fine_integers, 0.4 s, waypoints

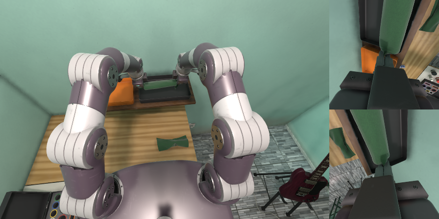R 595 -148 1250, 38 1 -92, 92 0 38, 6. L 591 75 1248, 37 1 -93, -93 0 -37, 6. Base. Head -6 56. Camera 16 -8 1844, 55 -5 -83, -10 -100 0
59531,-14827,124981,20107,20069,4060,599,59149,7457,124849,-20162,20068,-3782,598,0,0,0,-989,9797

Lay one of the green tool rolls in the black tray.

62395,-14881,124925,19702,19661,4699,452,61972,7407,124711,-19708,19786,-4361,411,1,-4,-3,-969,9790
